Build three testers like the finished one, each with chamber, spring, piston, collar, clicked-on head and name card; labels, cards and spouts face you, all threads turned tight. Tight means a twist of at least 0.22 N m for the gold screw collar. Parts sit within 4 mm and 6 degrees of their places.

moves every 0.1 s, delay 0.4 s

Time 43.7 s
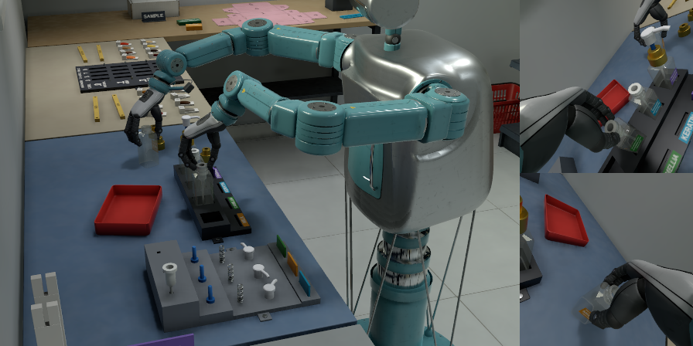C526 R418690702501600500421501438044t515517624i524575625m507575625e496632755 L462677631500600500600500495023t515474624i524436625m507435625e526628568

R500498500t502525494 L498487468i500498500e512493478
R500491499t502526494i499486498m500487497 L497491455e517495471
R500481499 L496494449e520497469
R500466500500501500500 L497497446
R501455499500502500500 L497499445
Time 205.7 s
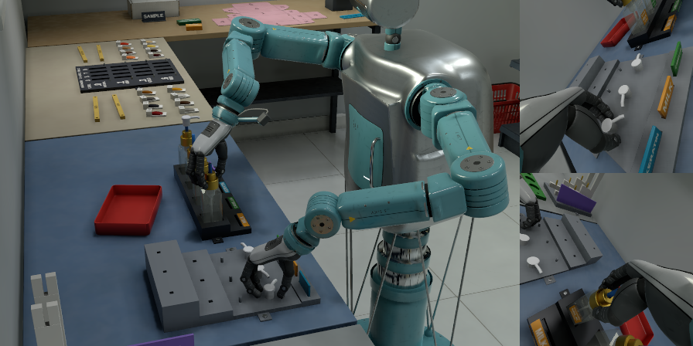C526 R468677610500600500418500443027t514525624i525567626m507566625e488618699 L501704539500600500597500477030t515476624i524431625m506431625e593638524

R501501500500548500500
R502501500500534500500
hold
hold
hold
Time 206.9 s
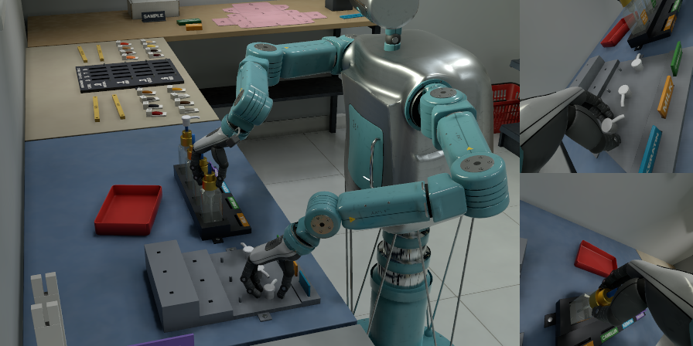C526 R468677610500600500413500549027t516525624i525567626m507566625e499627670 L501704539500600500597500477030t515476624i524431625m506431625e593638524

R500500500500481500500t500497500i500505500m500505500
R499499500500462500500t500493500i499507500m500508500
R499499501500453500500t500495500m500506500 Lt500499500
R500500501500451500500t500498500i499502500m499503500e480496545
R500500500500451500500
R500500500500451499500t500501500
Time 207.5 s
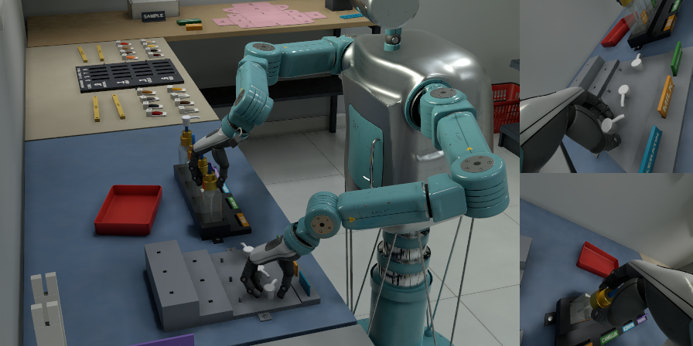C526 R468678610500600500408500539034t515521624i525571626m507570625e497627673 L501704539500600500597500477030t515476624i524431625m506431625e593638524

R500500500500452499500e490507535
R499500500500452499500
R499500499499452499500 Lt500501500
R499500499499453499500
R499500500499454500500
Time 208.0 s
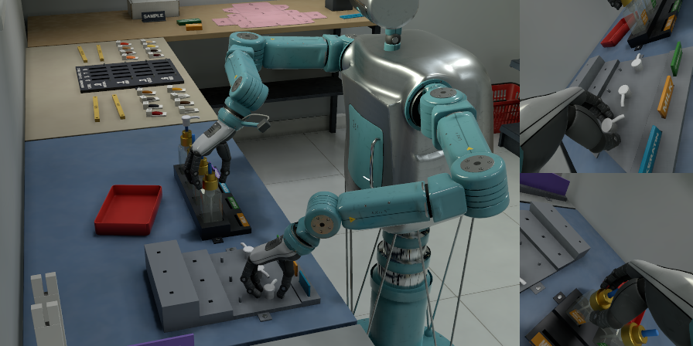C526 R468678610500600501412500453044t515517624i524576626m506576625e487626695 L501704539500600500597500477029t515475624i524431625m506431625e593638524

R499500500500455500500
R499500500500454501500
R500500499500452500500
R501501499500458500500
R501500499500468500500
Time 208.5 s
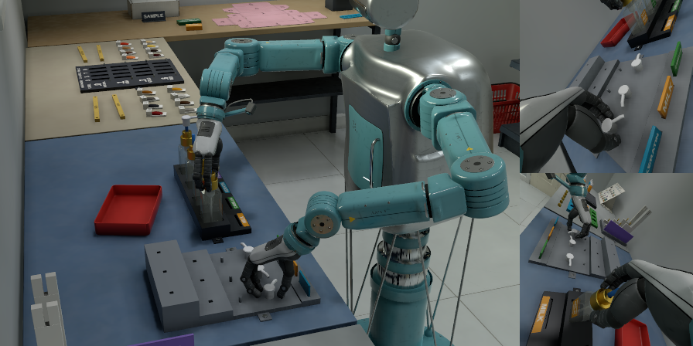C526 R468677610500600500479500402043t515517624i524576626m506576625e485633704 L501704539500600500597500477030t515476624i524431625m506431625e594638524

R500500500500475501500e512489466
R499500500500476501500
R499500500500482501500
R500501500500491500500
R499500501
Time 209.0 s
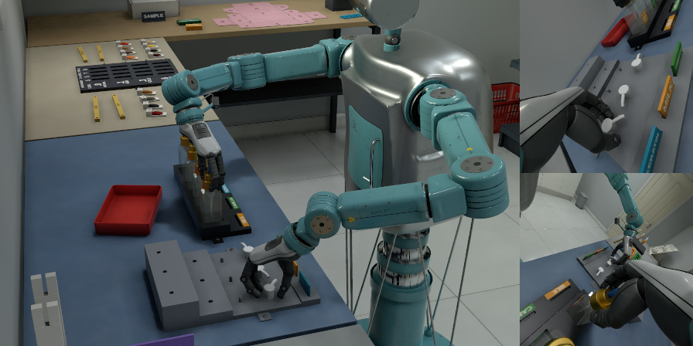C526 R468677610501600500547500412043t515518624i524576626m506576625e489637688 L501704539500600500597500477030t515476624i524431625m506431625e593638524

hold
hold
Rt500505500i500493499m500495500
hold
R499500499t500505500i500494500m500495500
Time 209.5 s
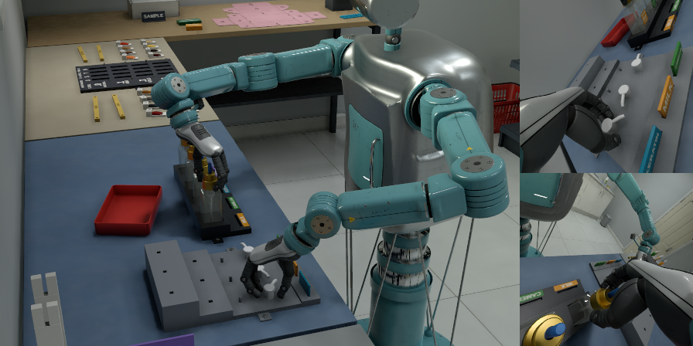C526 R468677610501600500572499430043t515518624i524576626m506576625e496633675 L501704539500600500597500477030t515476624i524431625m506431625e593638524

Rt500504500i500496500m500495500
Rt500504500i500498500m500495500
Rt500499500i500501500m500495500
Rt500505499i500497499m500498499
Rt501518496i499491498m500493497
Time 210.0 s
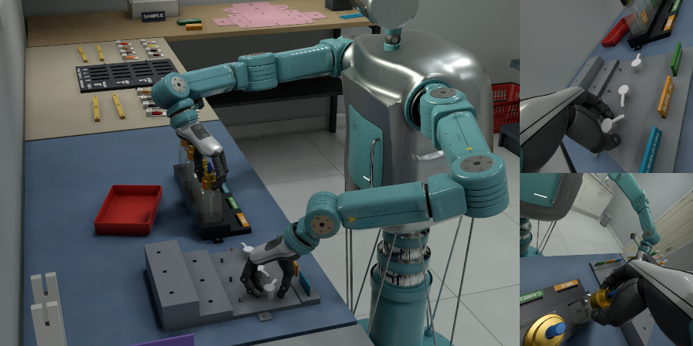C526 R468677610500600500571500430033t515522624i524570625m506571625e496633674 L501704539500600500597500477030t515476624i524431625m506431625e593638524

Rt502524493i499488497m500491496
hold
R500500500500505500500i498488497m500490496
R500500500500514500500e481504534
R499500501500520500500m499489496
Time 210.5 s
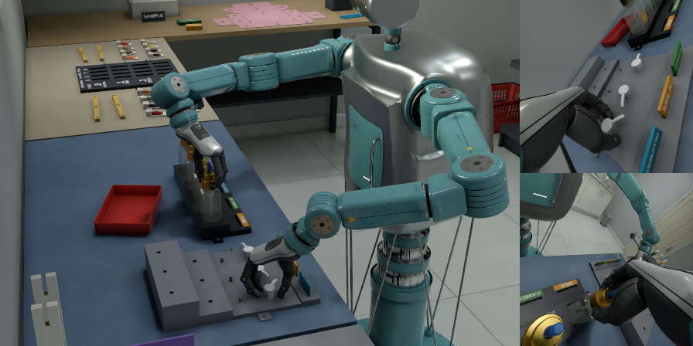C526 R468677609500600500571500430028t515524624i524568625m506567625e496633674 L501704539500600500597500477030t515476624i524431625m506431625e593638524

R500500501500522500500t502523493i498487497
R500500500500525500500t503526492i498486496m499487495
R500500501500534500500t504529490i497485495m500486494
R500500501500543500500t504530489i497484495m500485494
R500500501499546500500e494480531
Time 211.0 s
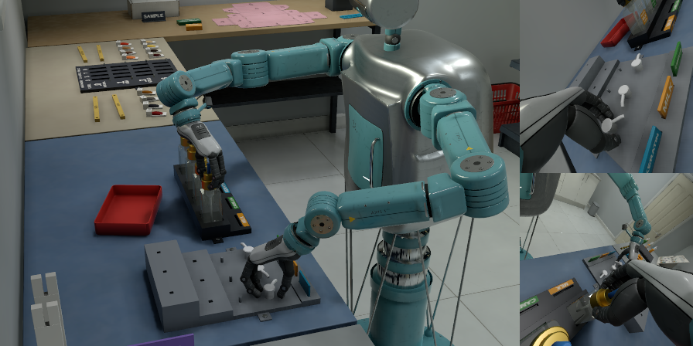C526 R468677610500600500555500417027t515525624i524568625m506567625e491634684 L501704539500600500597500477030t515476624i524431625m506431625e593638524

R501500500499544500500
R501500500500543500500
R501500500500543499500e502487498
R500500500499544500500
R500500500499547500500
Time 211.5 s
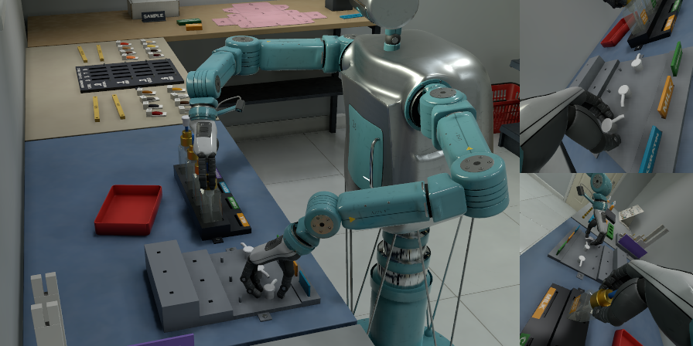C526 R468677610499600500489500401027t515525624i524567625m506567625e486630702 L501704539500600500597500477030t515476624i524431625m506431625e593638524

R500500500500549500500
R500500499500550500500e511492463
R500500499500550500500
R500500499500549501500e514514459 Li499500500
R500500500500549500500e516524457
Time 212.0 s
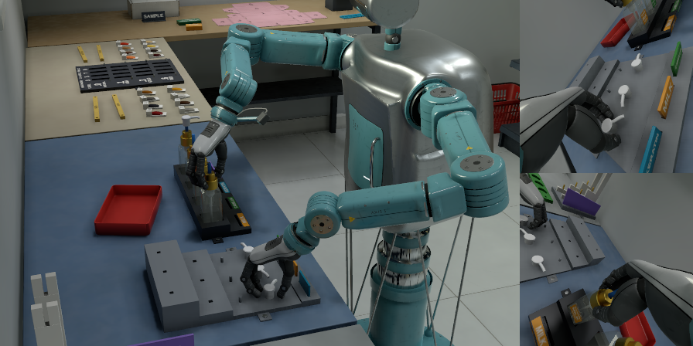C526 R468678610500600500421500439026t515525624i524567625m506567625e487622700 L501704539500600500597500477030t515476624i524431625m506431625e593638524

R500501500500549500500
R501501500500539500500
R502500500501519500500
R500500501501505500500 Li501500500
hold
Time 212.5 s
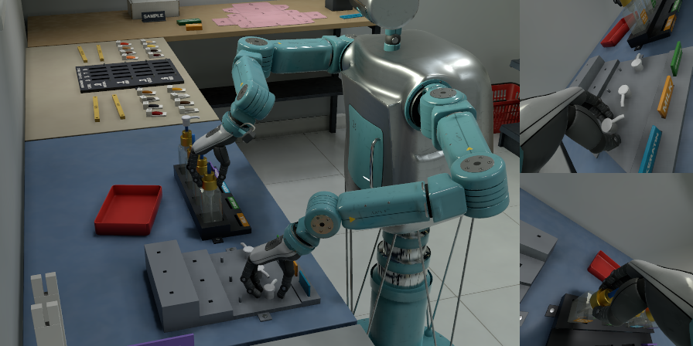C526 R468678610500600500403500525026t515525624i524567625m506567625e494626679 L501704539500600500597500477030t515476624i523431625m506431625e593638524

R500500500
hold
Rt502516496i499492498m500493498
R500501500t499500500i500499500m500499500
Rt500499500i500501500m500501500
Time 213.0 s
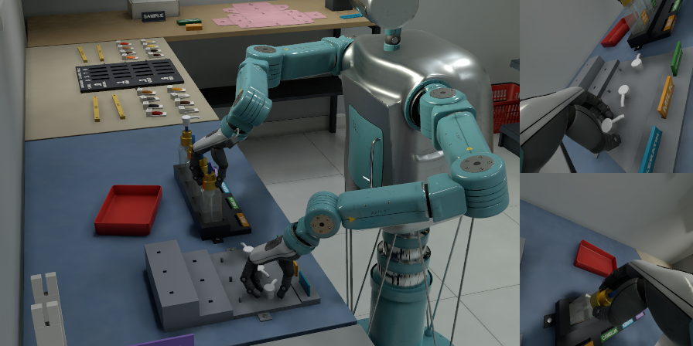C526 R468678610500600500413500549026t515525624i524567625m506567625e499628670 L501704539500600500597500477030t515476624i524431625m506431625e593638524

Rt500499500i500502500m500502500
Rt500499500i500502500m500502500
Rt500498500i500503500m500503500
R499500500499489500500t500494500i499507500m500507500
R499500500499470500500t501495500i499505500m500506500
R499499501500457500500t501497500e478492540
R500499501500452500500
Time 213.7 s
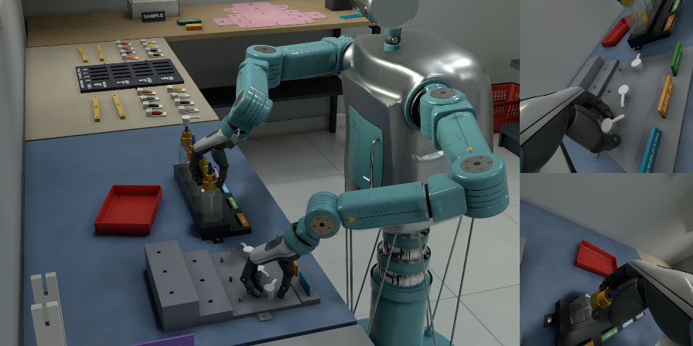C526 R468678610500600500413500549033t514522624i524570626m506570625e499628670 L501704539500600500597500477030t515476624i524431625m506431625e593638524

R500500500500451500500
R500501500500451499500
R499500500500451499500e489503537
R499500500500451499500
R499499500499452500500
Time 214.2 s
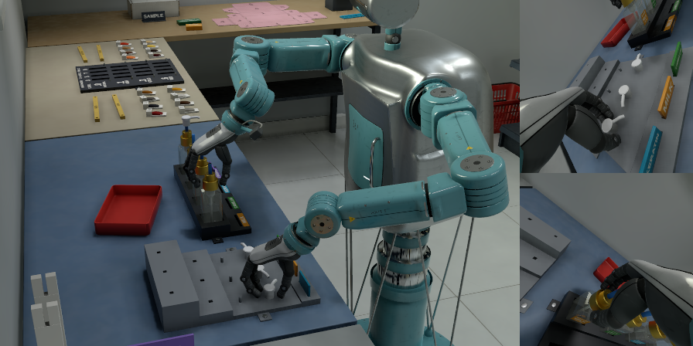C526 R468678610500600500401500487043t515517624i523575626m506576625e491626685 L501704539500600500597500477030t515476624i524431625m506431625e593638524

R499500500499453500500
R499500499500454500500
R499500499500455500500
R500500499500454500500
R500501500500453500500
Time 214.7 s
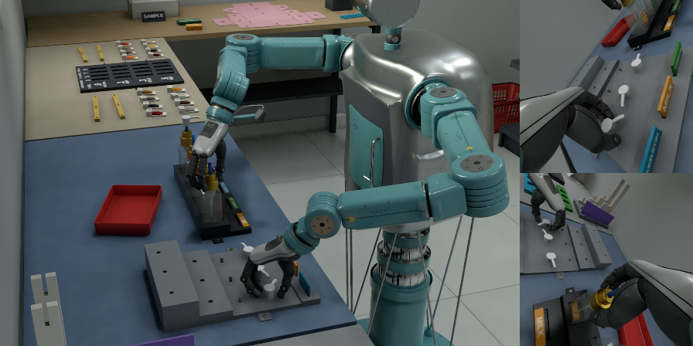C526 R468678610500600500448500415043t515517624i523575626m506576625e486629703 L501704539500600500597500477030t515476624i524431625m506431625e593638524

R500501499500454500500
R500500499500463500500
R500500500500472500500
R500500500500476501500e514487465 Li499500500
R500500500500478501500
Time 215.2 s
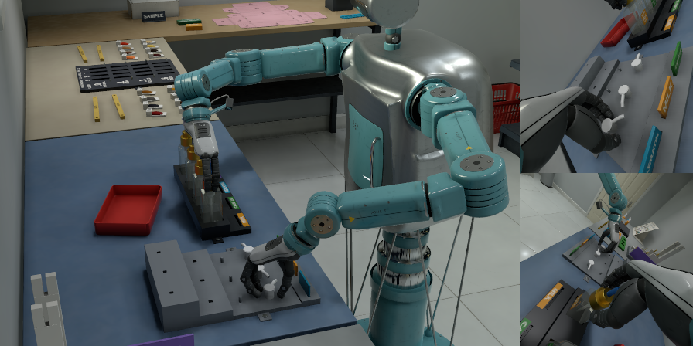C526 R468678610500600500528500404043t515517624i523575626m506576625e487637698 L501704539500600500597500477030t515476624i524431625m506431625e593638524

R499499500500486501500
hold
hold
hold
hold
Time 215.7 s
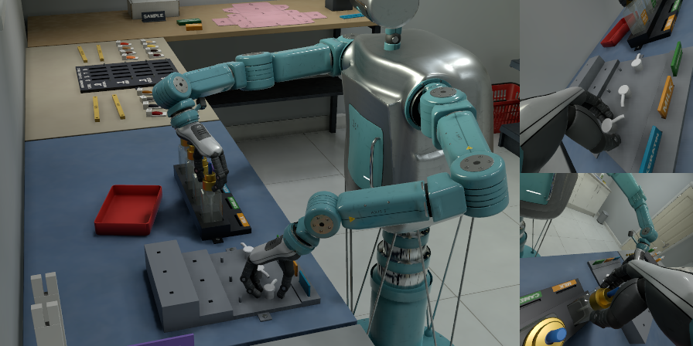C526 R468678609500600500570500429043t515517624i523575626m506576625e494634678 L501704539500600500597500477030t515476624i523431625m506431625e593638524

hold
Rt500506500i500495500m500495500
R500501500
Rt500506500i500494500m500495500
R501500500t500504500i500494500m500495500
Rt500501500i500499500m500495500
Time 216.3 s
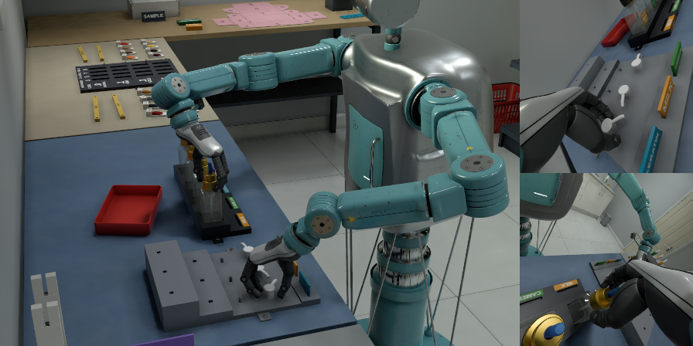C526 R468678610500600500571500430043t515518624i523575626m506576625e496633674 L501704539500600500597500477030t515476624i523431625m506431625e593638524

R500500500t500499500m500495500
Rt500506499i500495499m500498499
Rt501519495i499489497m500493497
Rt502525493i499487497m500491496
hold
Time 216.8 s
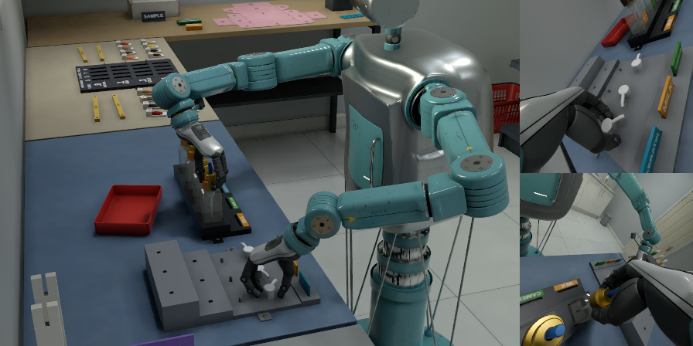C526 R468678610500600500571500430031t515522625i524570626m506568626e496633675 L501704539500600500597500477030t515476624i523431625m506431625e593638524

R500500500500505500500m500491497
R499500500500515500500e482503531
R499500501500521500500t503522494
R500500501500523500500t504523493i497487496m499489496 Lt500499500
R501500500500526500500t504526491i497485495m499488495
R500500501500534500500t504529490i497483495m500487495e489494537
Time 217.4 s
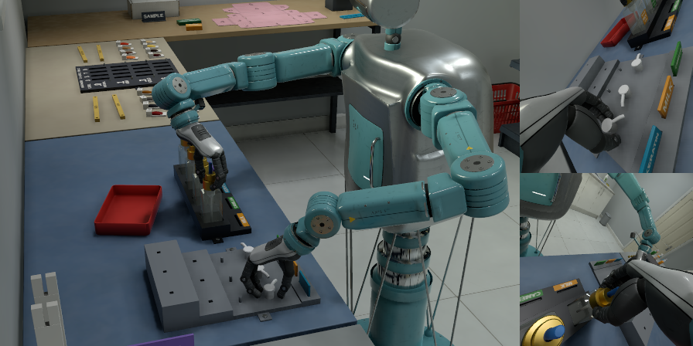C526 R468678609500600500570500428027t515525624i525568626m506567625e495634677 L501704539500600500597500477030t515476624i523431625m506431625e593638524

R500500501499541500500t505531489m500487495
R501500501499544500500
R501500500499544499500t505530489e499472515
R501500500500543499500
R501500500500543500500e503483498
